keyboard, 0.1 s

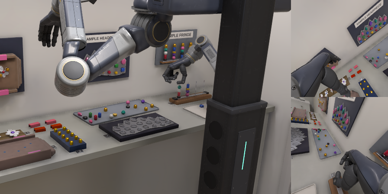R 160 521 1798, -8 94 -33, -99 -5 12, 12, tips 18 28 106, 18 66 107, 6 43 74, -10 40 66, -22 39 60. L -285 285 1377, 0 100 0, 57 0 -82, 96, tips 15 12 123, 21 -106 124, 4 -106 125, -13 -107 122, -28 -104 102. Base. Camera 1434, 2 31 95, 100 -6 0

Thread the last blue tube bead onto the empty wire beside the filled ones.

R> a21 f1 s16 i1 e2
